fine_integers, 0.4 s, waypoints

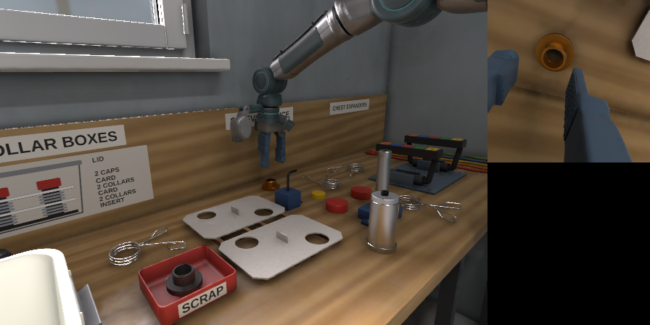R 791 -191 869, 10 -3 -99, 32 95 1, 52. Camera 360 553 1099, 55 -80 -25, -83 -56 -4
79059,-19125,86946,4996,29970,-178,5203

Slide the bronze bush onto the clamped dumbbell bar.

79269,-19600,80545,4996,29970,-169,4903
